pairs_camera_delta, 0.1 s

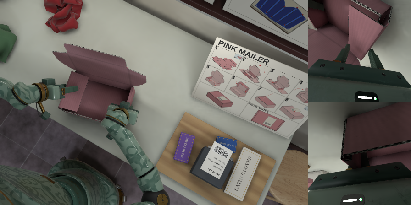R -104 22 1144, 13 -22 97, -96 -27 7, 9. L -331 -58 1099, 51 -17 84, -86 -13 50, 56. Base. Camera 1135, -1 -24 -97

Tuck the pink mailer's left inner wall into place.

R: position x=+0 y=+0 z=+5 rotation rx=+1.6 ry=+0.2 rz=+0.0 grip=-9 | L: position x=+9 y=+4 z=+7 rotation rx=+2.0 ry=-6.8 rz=+1.7 grip=-4 | base forward=+0 left=+0 turn_left=+0.0
